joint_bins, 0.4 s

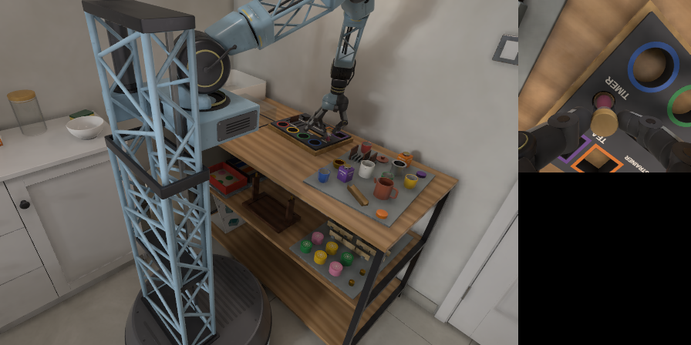R joints 21 61 32 95 -47 38 -89, 763 17 867, 0 1 -100, -56 83 1, 23, tips 0 -24 175, 30 106 172, 0 22 177, -30 106 172. Torso joints 633. Base. Camera -413 -721 1499, 59 59 -55, 73 -68 5

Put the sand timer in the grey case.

127 131 126 127 127 126 129 13 128 128 128 128 128 128 128 128 128 128 128 128 128 128 128 128
